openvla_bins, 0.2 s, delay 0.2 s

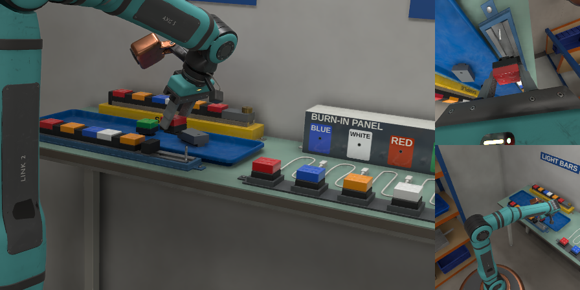R -102 -55 1532, -41 77 49, -60 18 -78, 45. Camera 453, 5 -96 -26

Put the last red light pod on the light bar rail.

128 129 128 128 126 128 82
